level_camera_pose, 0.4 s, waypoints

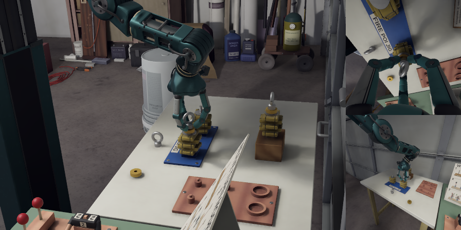R 14 545 1136, 1 100 0, 41 0 -91, 19, tips 0 -17 153, 17 10 152, -15 9 153. Base. Camera 647, -2 42 91, 100 5 0
R503636534501600500541500409019t500500500i500500500m500500500 B500500500

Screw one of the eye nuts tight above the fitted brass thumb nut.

R503636534501600500541500409001t500506498i494497498m507496497
